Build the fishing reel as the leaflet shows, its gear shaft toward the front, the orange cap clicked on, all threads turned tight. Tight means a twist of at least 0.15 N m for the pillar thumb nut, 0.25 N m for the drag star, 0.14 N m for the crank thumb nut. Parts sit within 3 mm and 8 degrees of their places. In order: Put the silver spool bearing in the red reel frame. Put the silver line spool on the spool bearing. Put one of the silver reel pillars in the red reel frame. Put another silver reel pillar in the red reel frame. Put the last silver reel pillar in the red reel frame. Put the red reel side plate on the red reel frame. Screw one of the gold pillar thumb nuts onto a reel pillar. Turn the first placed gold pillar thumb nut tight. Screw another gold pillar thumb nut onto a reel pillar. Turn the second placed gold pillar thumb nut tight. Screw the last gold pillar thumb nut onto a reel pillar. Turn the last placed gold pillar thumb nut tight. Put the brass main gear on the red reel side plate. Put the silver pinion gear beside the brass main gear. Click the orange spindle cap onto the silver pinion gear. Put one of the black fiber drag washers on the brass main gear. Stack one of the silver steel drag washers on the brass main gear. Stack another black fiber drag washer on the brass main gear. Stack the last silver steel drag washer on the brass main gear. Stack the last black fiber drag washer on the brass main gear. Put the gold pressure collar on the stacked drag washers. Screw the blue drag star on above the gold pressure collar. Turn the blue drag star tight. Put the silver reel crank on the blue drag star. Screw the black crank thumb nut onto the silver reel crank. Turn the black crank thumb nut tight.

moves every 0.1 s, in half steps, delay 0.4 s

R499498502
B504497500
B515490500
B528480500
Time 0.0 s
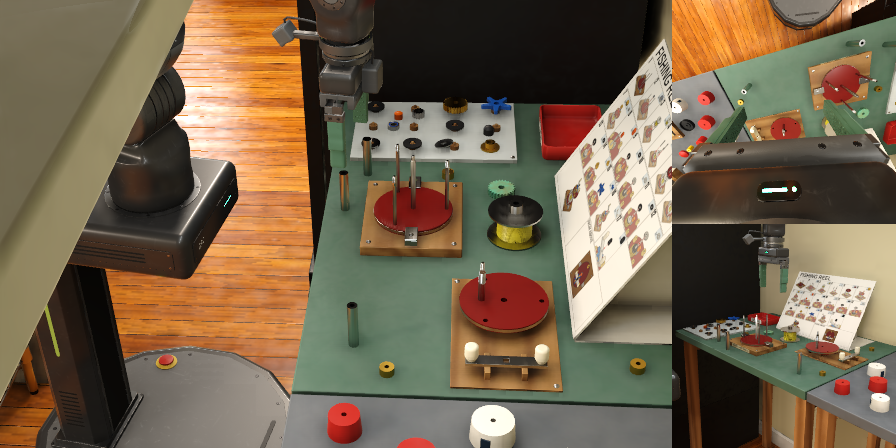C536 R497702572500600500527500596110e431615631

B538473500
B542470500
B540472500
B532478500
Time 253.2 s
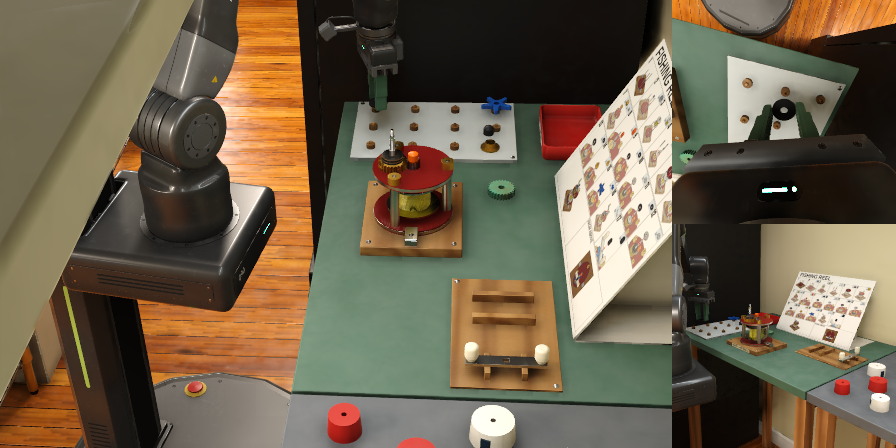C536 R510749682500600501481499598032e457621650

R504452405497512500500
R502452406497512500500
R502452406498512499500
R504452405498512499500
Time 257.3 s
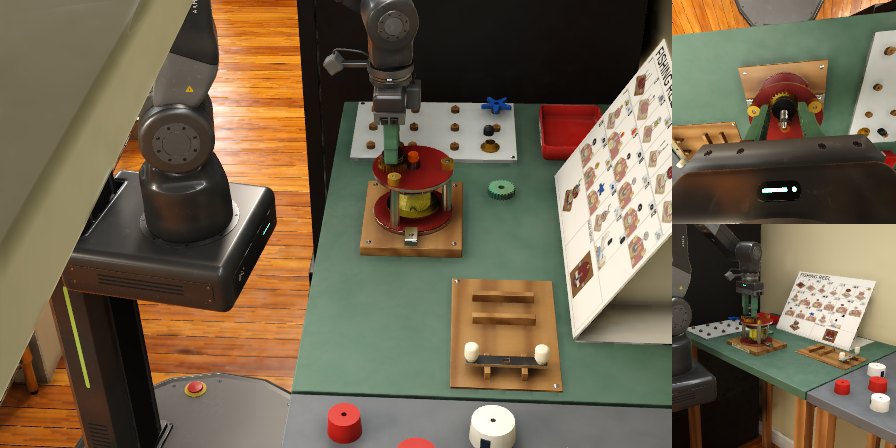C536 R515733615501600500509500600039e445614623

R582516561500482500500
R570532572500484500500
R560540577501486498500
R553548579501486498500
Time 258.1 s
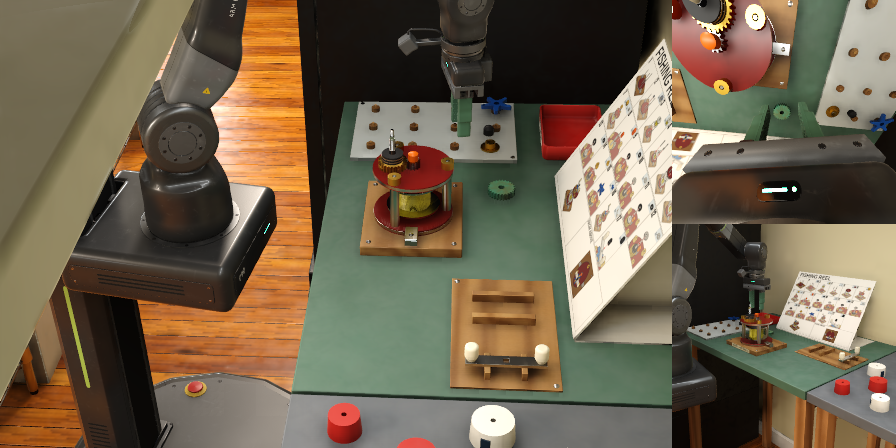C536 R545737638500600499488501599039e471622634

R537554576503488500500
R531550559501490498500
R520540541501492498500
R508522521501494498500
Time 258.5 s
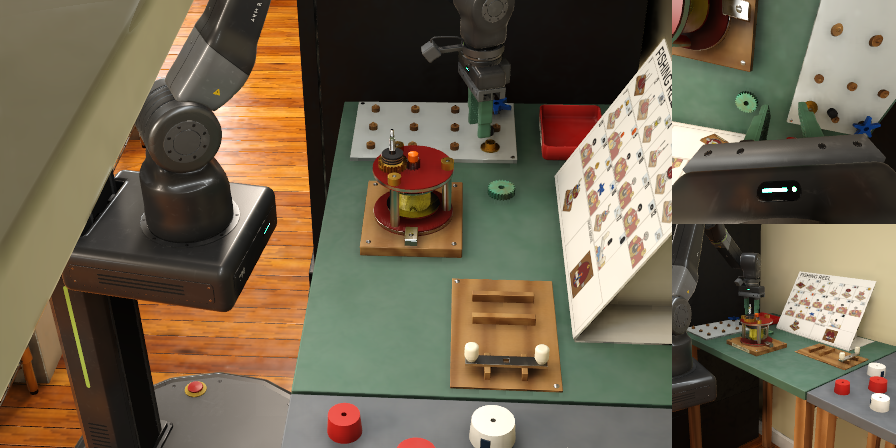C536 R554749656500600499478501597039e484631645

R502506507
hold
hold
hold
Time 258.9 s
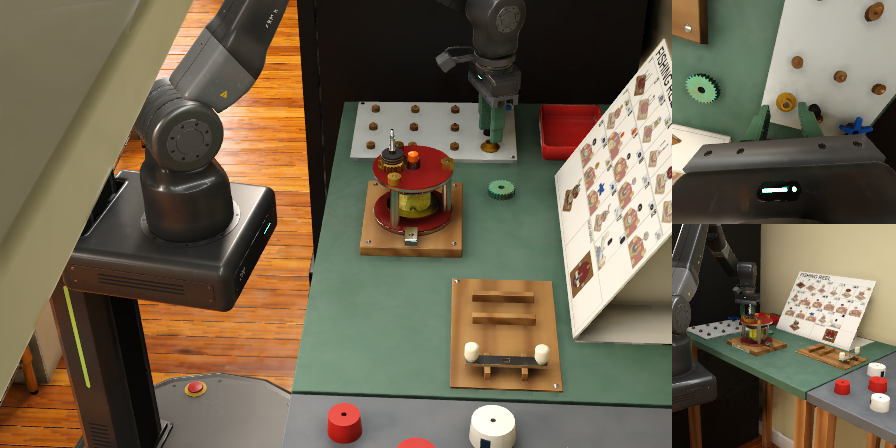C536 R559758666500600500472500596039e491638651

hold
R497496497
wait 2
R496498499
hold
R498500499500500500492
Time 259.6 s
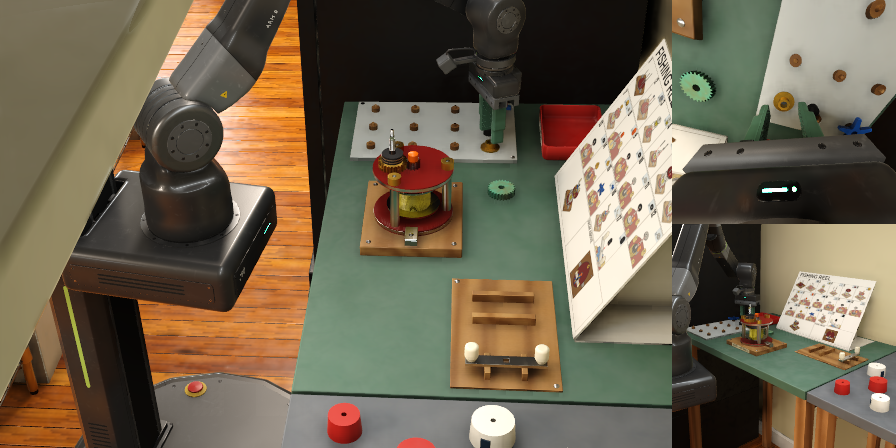C536 R559758666500600500471500596039e491638651

R498510499
R497522500
R497526500
R497522500
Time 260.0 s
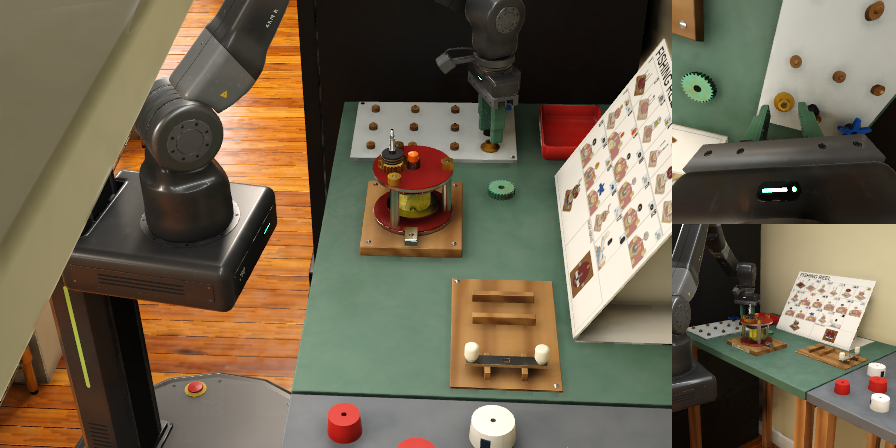C536 R559758666500600500471500596039e491638651

R497512497
hold
hold
hold
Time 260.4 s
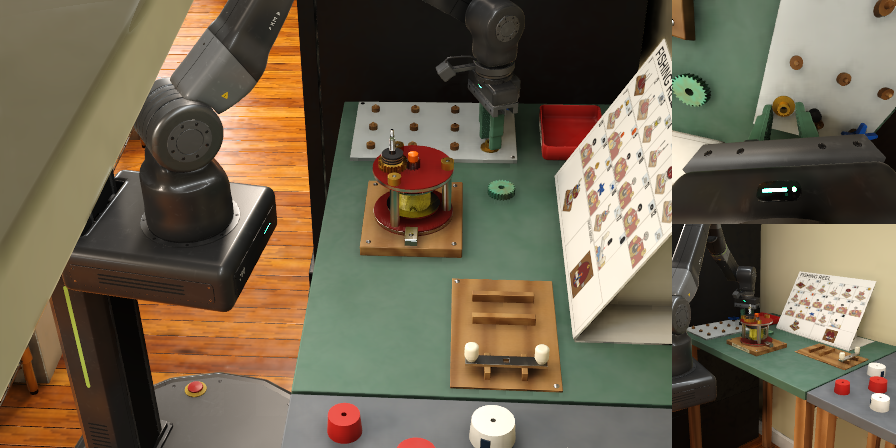C536 R559763666500600500471500596031e494640653

R498498499500500500468
hold
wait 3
R497498500
hold
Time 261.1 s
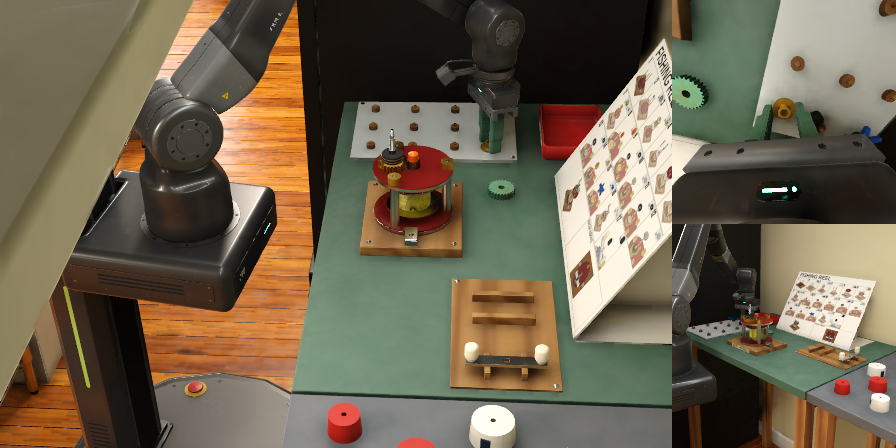C536 R559764666500600500471500596031e494640653

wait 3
R488478487500504500500
R474456472500508500500
R454440452501510498500
R442436439500512500500
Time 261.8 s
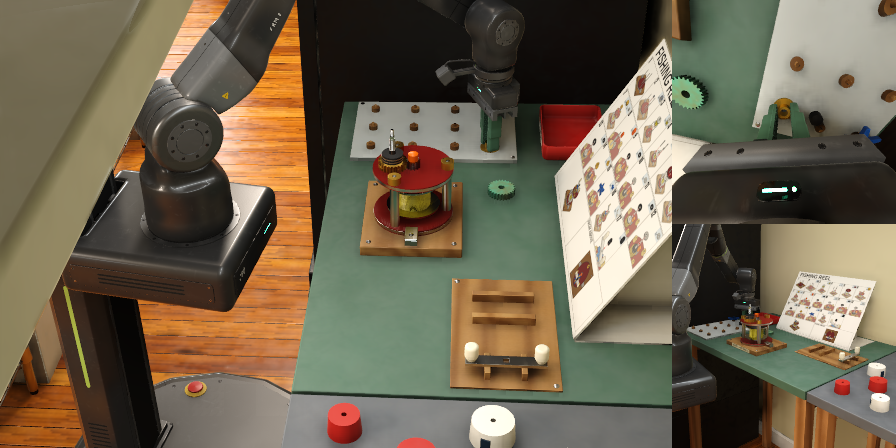C536 R559764666500600500471500596017e494640653

R437434432500514500500
R436436430499516502500
R436436430499516502500
R435434432499514502500
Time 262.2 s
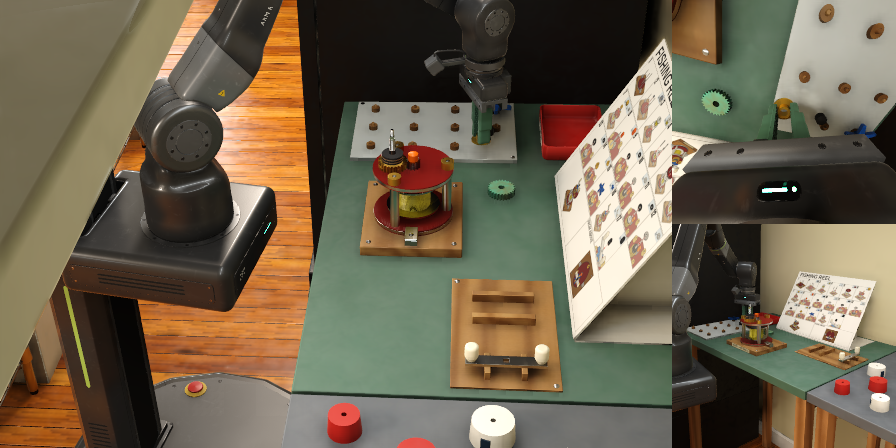C536 R551753657500600500478500598017e484631645

R433434431499514502500
R434436429500516500500
R436436430500516500500
R436436430499516502500
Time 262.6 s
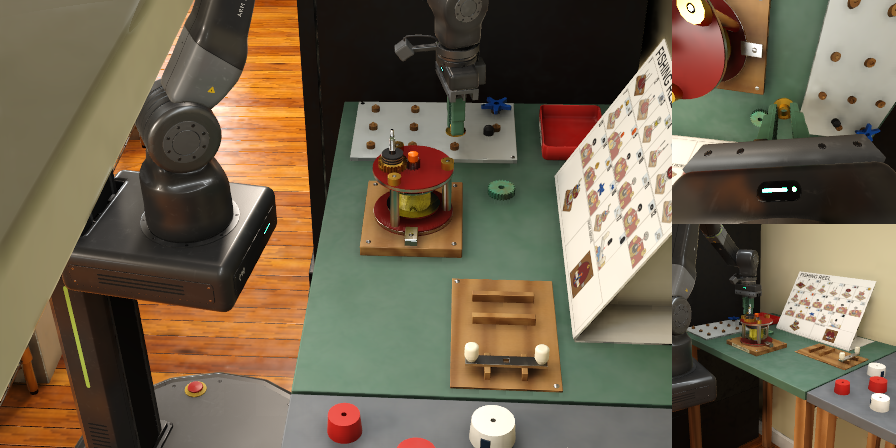C536 R538739642500600500489500599017e467621635

R436438430499516502500
R437444432499514502500
R448470444499512502500
R463498460499510502500
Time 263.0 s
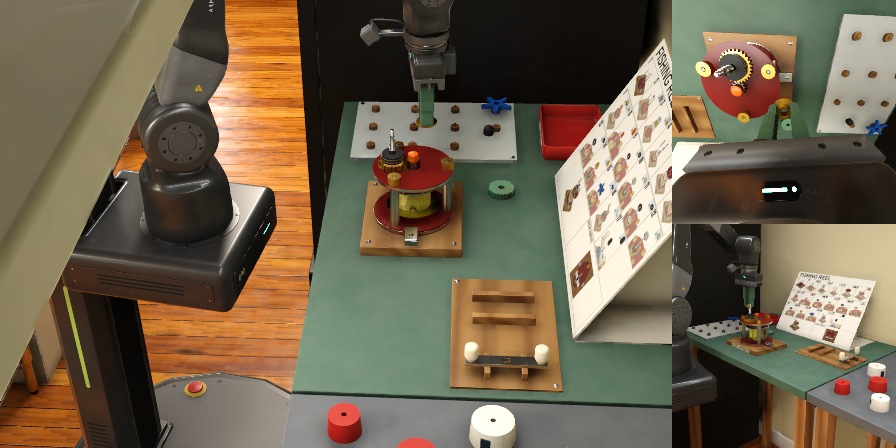C536 R524726628500600500500500600017e448614626

R482508479
hold
hold
hold
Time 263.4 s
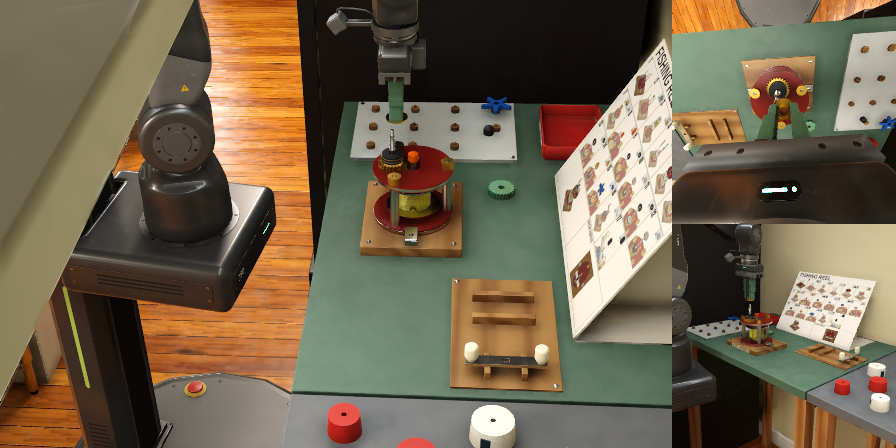C536 R514719616500600500510500600017e435613622

hold
R500500500
R502502501
hold
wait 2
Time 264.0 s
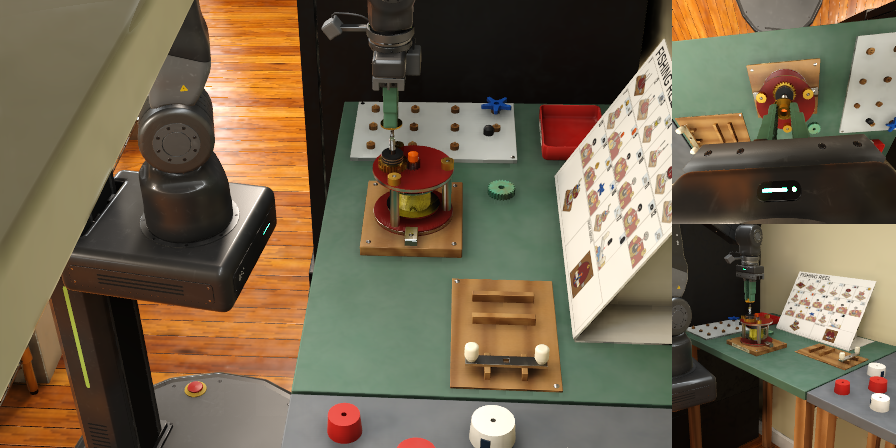C536 R513720615500600500510500599017e435613622

R498506499502500501500
R498514499500500503500
R498518499500500503500
R500518500
R500518500
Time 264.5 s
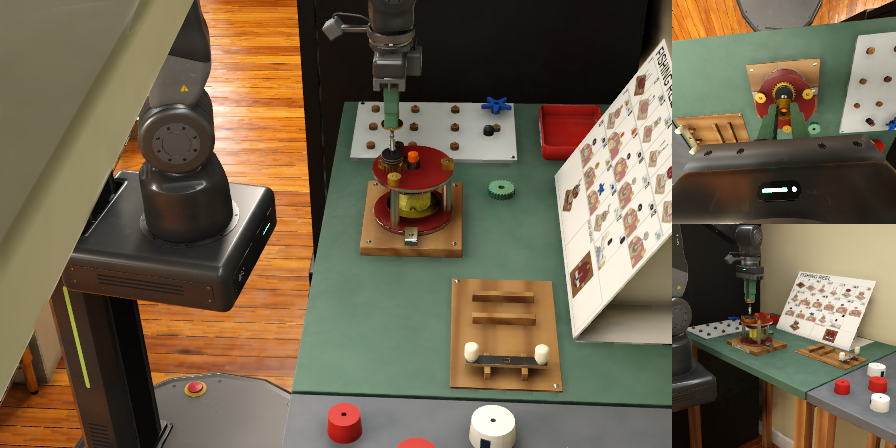C536 R513720615500600500510500599017e436613622

R498520499
R498526499
R500530500
R499530502
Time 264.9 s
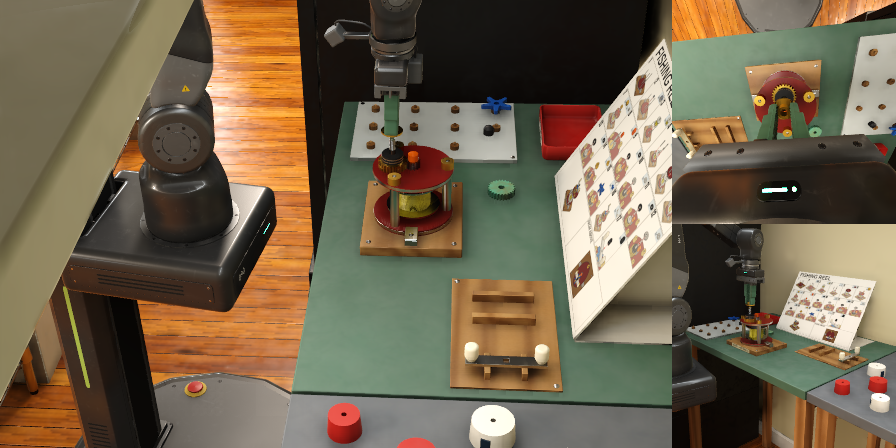C536 R513724615498600500510500599017e439613622

R499524502
R498514499
R498504499
hold
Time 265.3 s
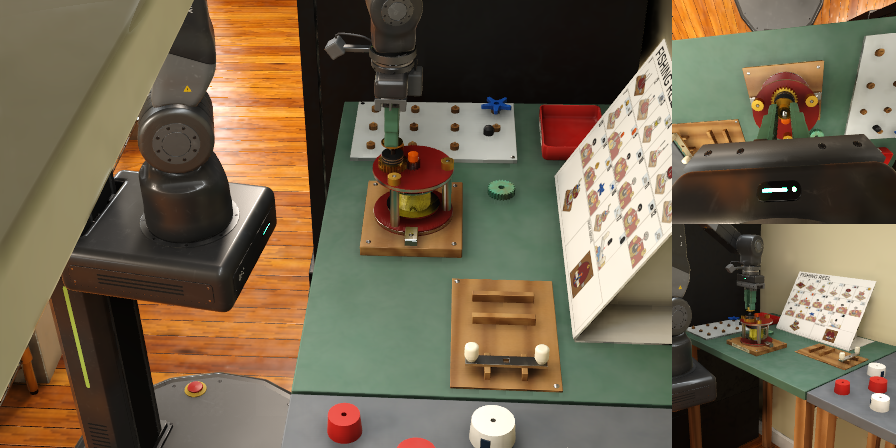C536 R513730615498600500510500599017e443614623

hold
R500500500500500500510
R500500500500500500507
hold
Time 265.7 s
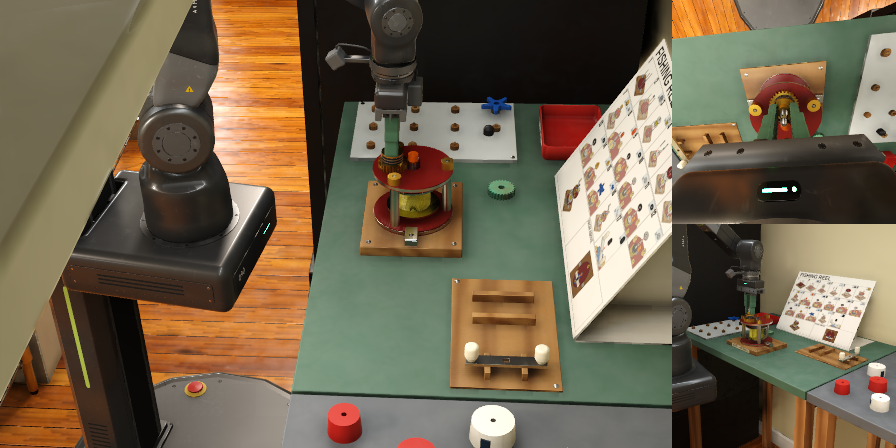C536 R513733615498600500510500599017e444614623

hold
hold
hold
hold
hold
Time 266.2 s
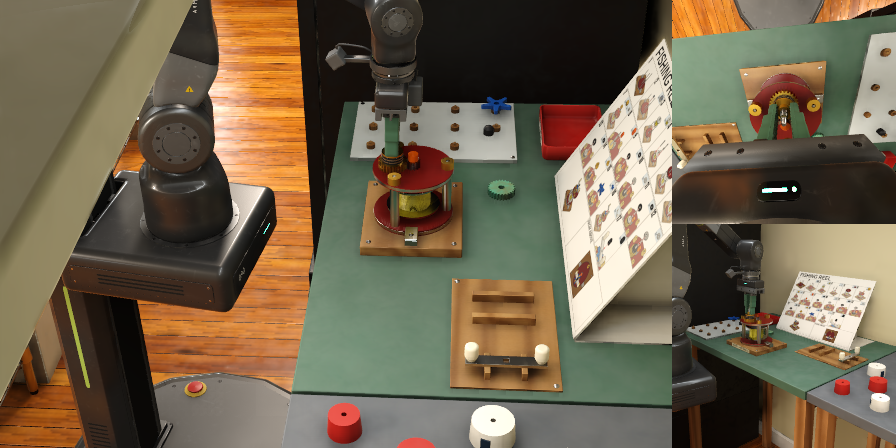C536 R513733615498600500510500599024e445614623

R515486510500492500539
R534474522500484500500
R556472536500478500500
R573478553501474498500
R572486555501470498500
R563494550501466498500
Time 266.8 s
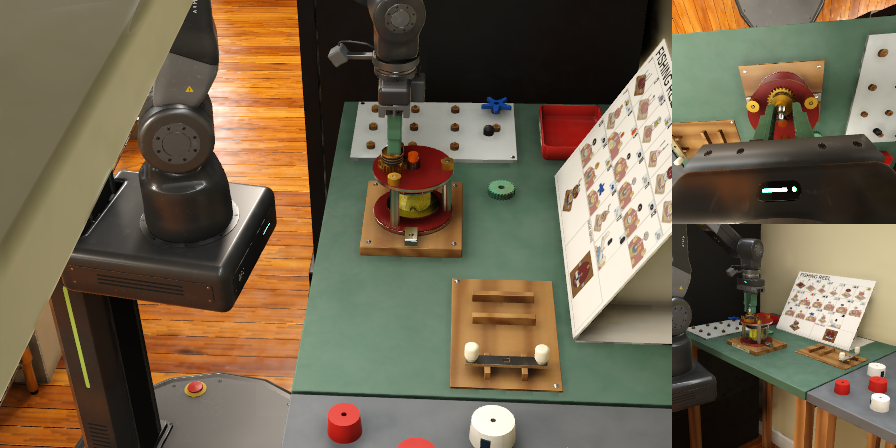C536 R516730616498600499505501600026e446614623

R556502554501464498500
R555510564501464498500
R554518574501466498500
R553524582501466498500
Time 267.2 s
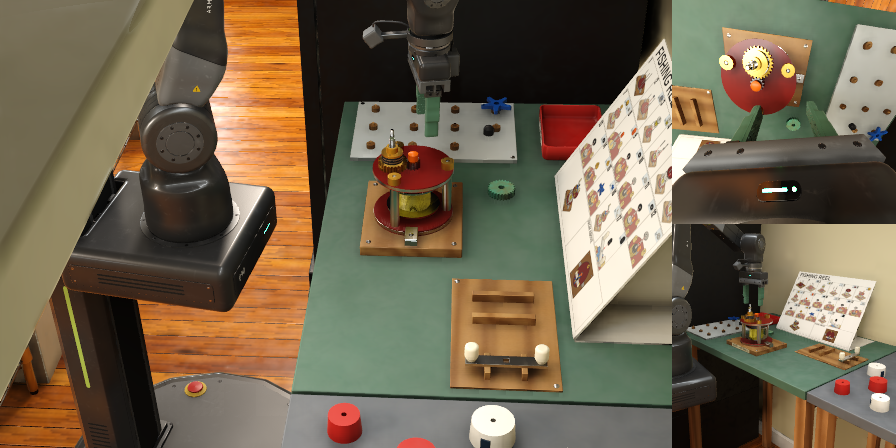C536 R531727628498600499483500599063e455616627

R551530585501468498500
R547534586501470498500
R543538588501472498500
R540538588501472498500
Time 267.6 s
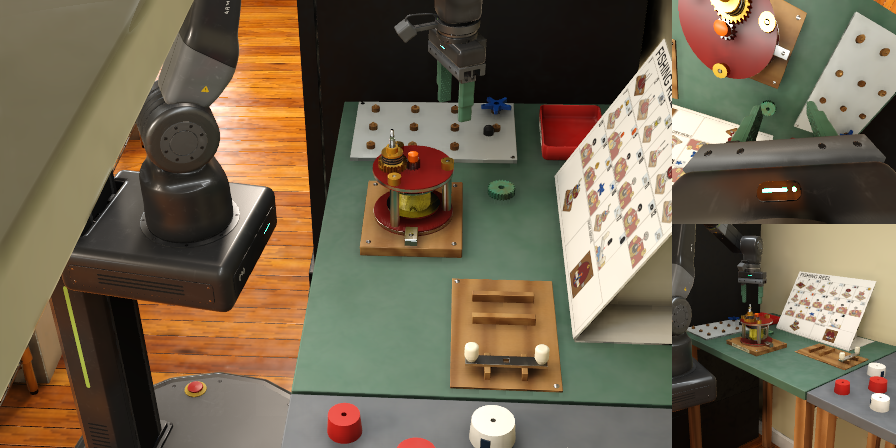C536 R543730643499600499458500591063e467620634

R538540590501470498500
R537540588501468498500
R537540588501468498500
R537540588501468498500
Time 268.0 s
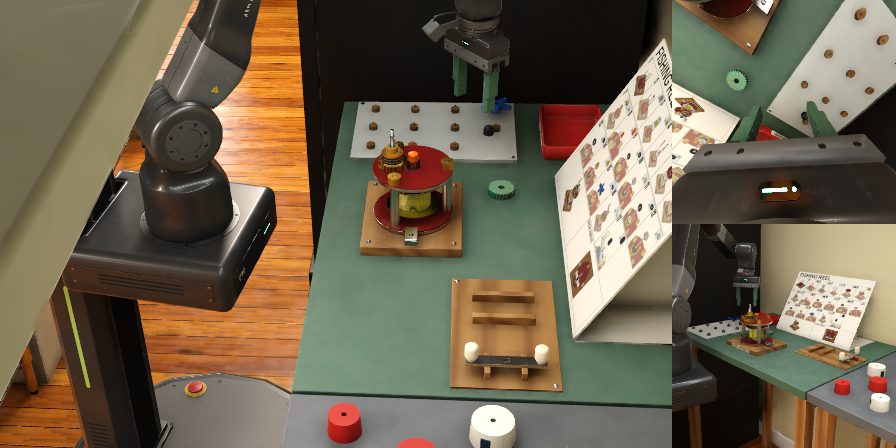C536 R552738662499600499439500580063e478627645

R535542587501470498500
R534540583503472500500
R527538566503474500500
R519532546501478498500
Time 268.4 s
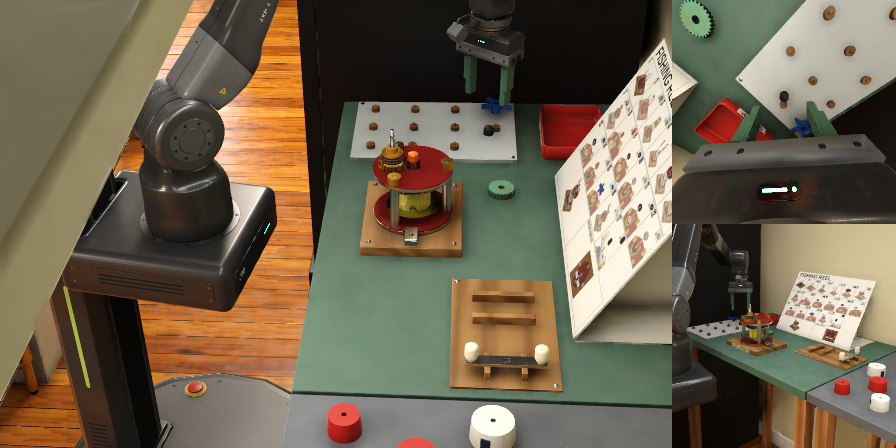C536 R560747682500600499422500563063e487637657

R509518524501488498500
hold
R498498499
hold
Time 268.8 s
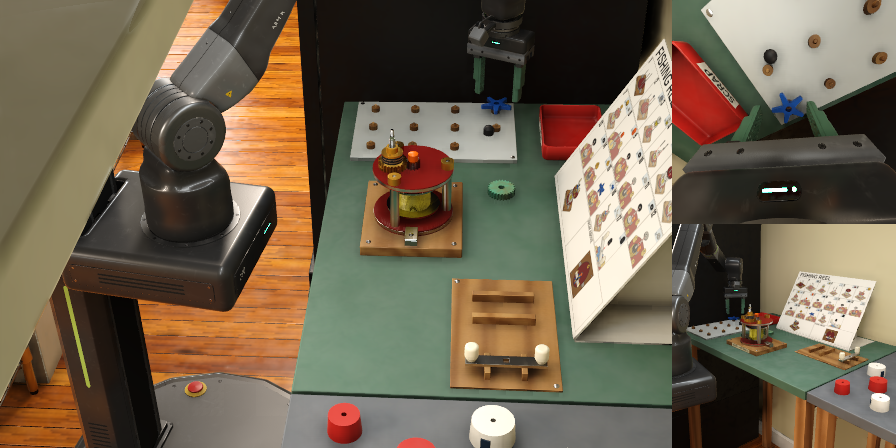C536 R566756696500600500412500547063e494647666

hold
hold
R496496499
hold
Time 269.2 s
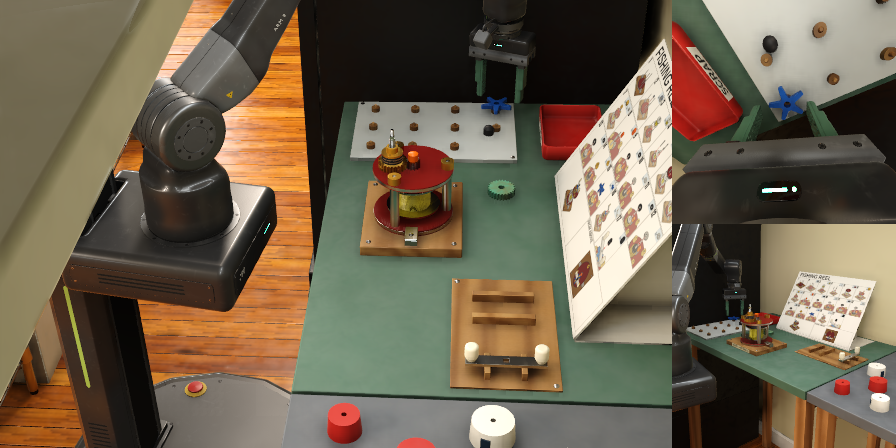C536 R567757697500600500411500546063e495648667

hold
hold
R496512499
R496524499
R497528500
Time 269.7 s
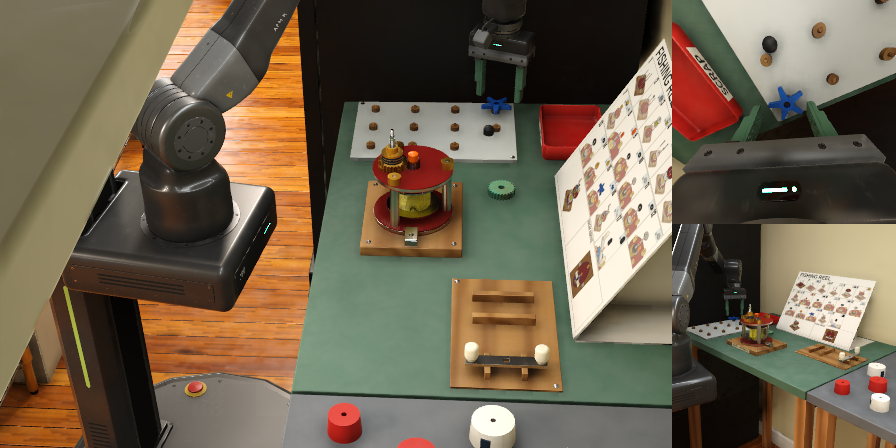C536 R567757697500600500411500546063e494648667

R497522500
hold
hold
R498498499
hold
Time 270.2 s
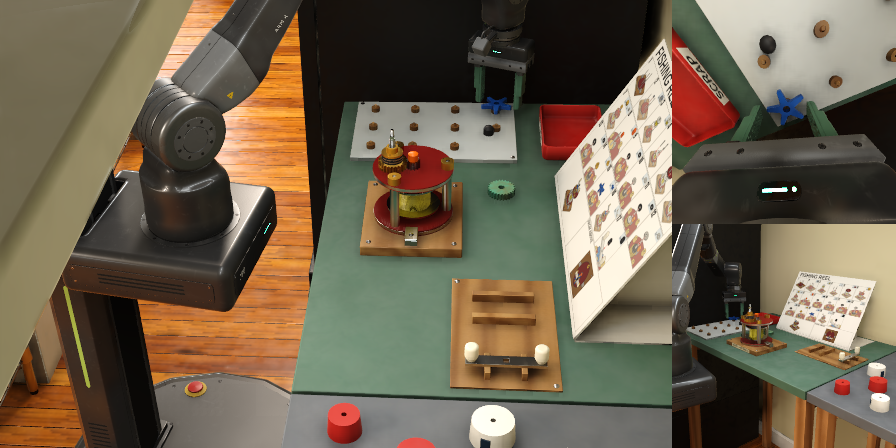C536 R566762698500600500411500546063e496650668

hold
hold
R498498499500500500460
R498498499500500500460
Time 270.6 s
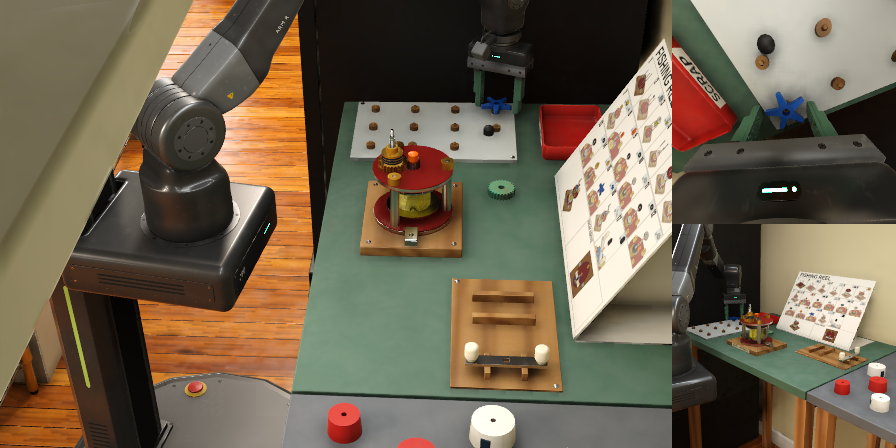C536 R566763698500600500411500546063e496650668

R498498499500500500460
hold
R497498497500500500460
R497498497500500500490
R497498500500500500490
R497498500500500500490
hold
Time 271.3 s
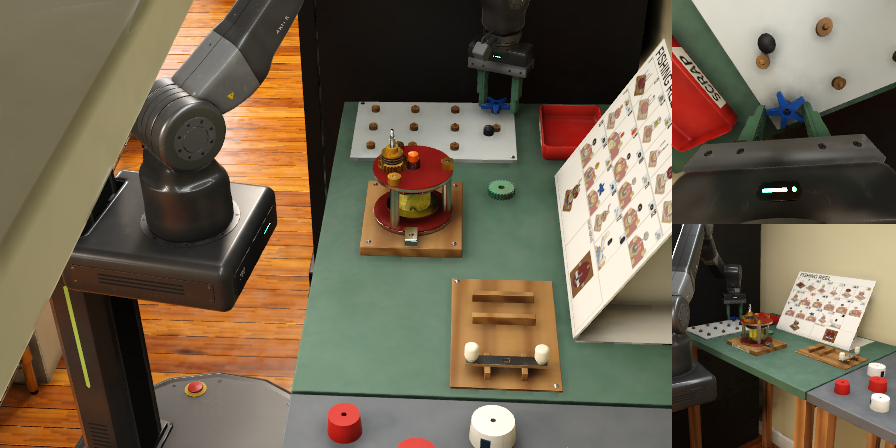C536 R566763698500600500411500546048e496651668

hold
hold
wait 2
R489482485500486500500
R478464467500474500500
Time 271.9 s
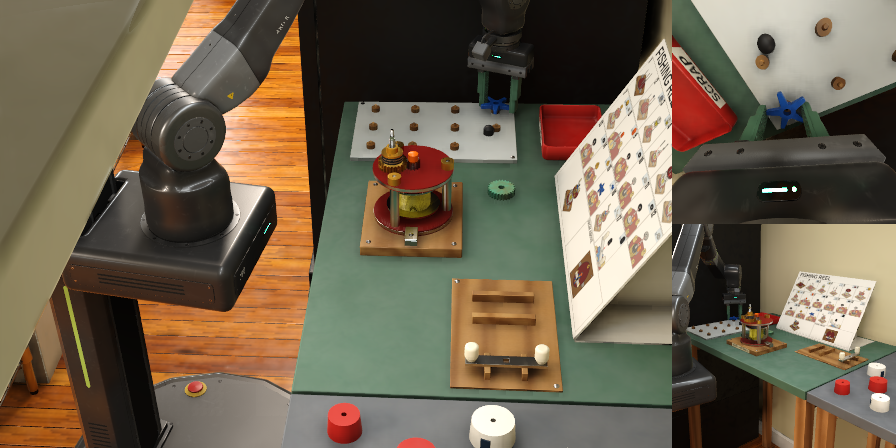C536 R566763698500600500411500546048e496651668

R462452446501466498500
R450452430500460500500
R447452421500454500500
R447454421500452500500
R447454421500450500500
R445456420499450502500
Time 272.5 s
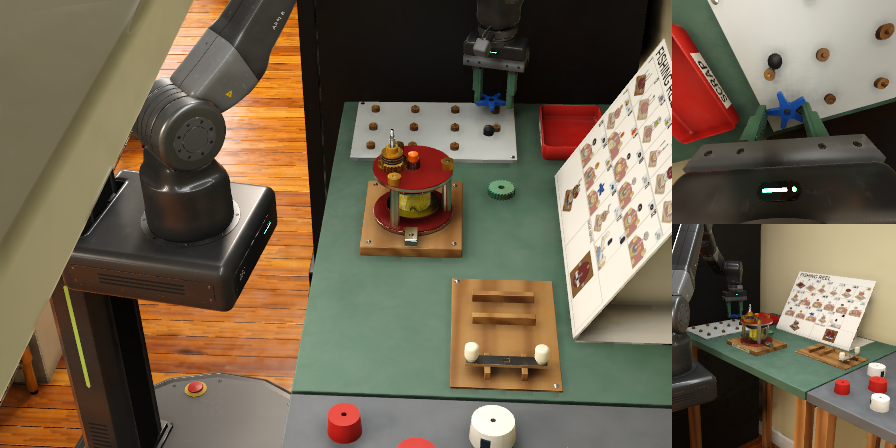C536 R561756689500600501404500527048e490641661

R445456420499450502500
R447456421499450502500
R447454421500450500500
R447454421500450500500
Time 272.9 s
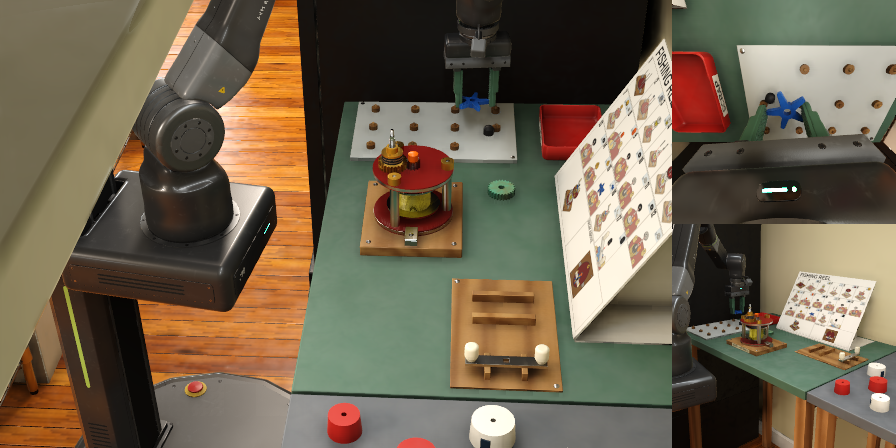C536 R550746673500600501400500492048e479629649

R445454420499450502500
R447456421497450500500
R447456421500450500500
R447456421500448500500
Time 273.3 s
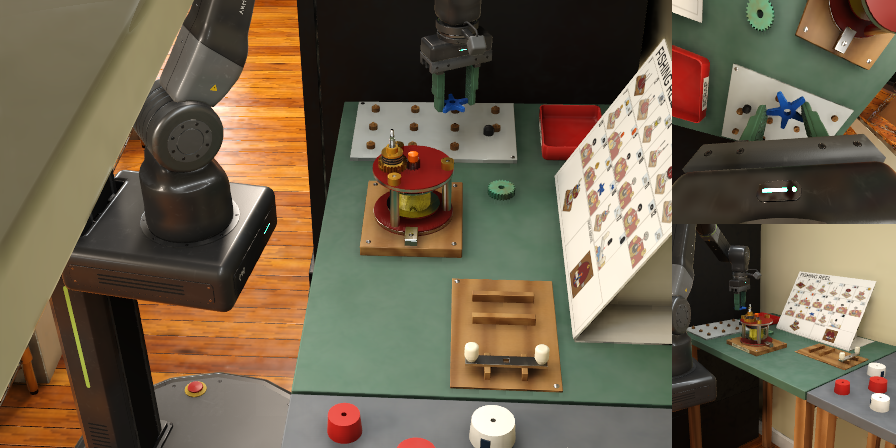C536 R539737656500600501410500456048e466621638

R447456421499448502500
R445456423499450502500
R448462423500452500500
R451470428500454500500
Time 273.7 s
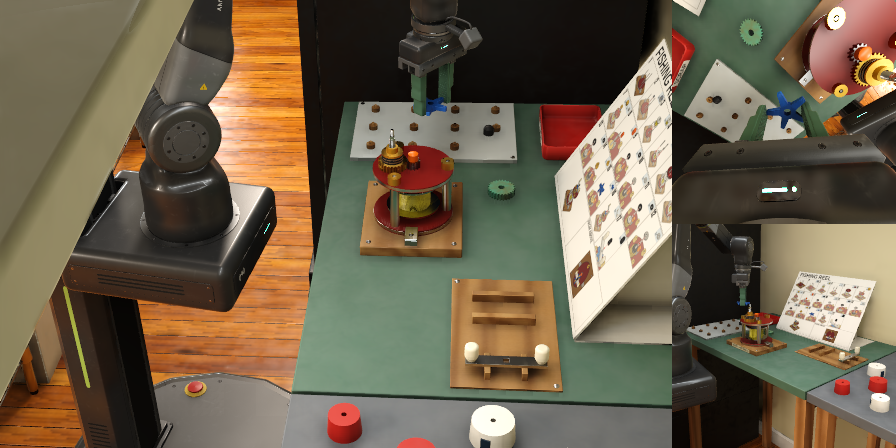C536 R528728639500600501432500426048e451615629

R462492446499464502500
R478512465497476500500
R490516484
hold
